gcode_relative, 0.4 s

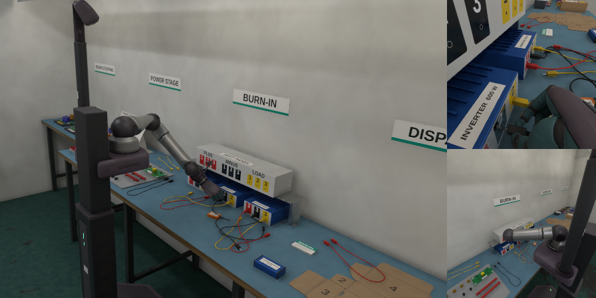R 556 -156 37, 55 -1 -83, -3 -100 0, 1, tips 14 36 124, 16 58 125, 7 45 63, -10 43 56, -22 42 51. Base. Camera -694 -1472 887, 66 69 -29, 74 -68 5

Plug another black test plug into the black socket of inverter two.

G91 G1 X0.0 Y0.0 Z0.0 A0.0 B0.0 C0.0 S0.0
